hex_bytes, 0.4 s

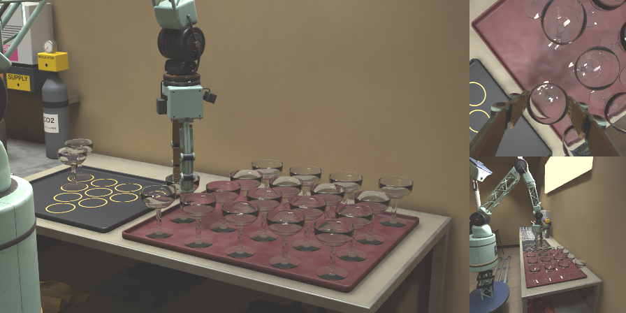R -126 567 1820, 0 100 0, 26 0 -97, 83. Base. Camera 1459, 0 27 96, 100 -1 0

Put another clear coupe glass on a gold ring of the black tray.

8027FF7A6800800800915800800800
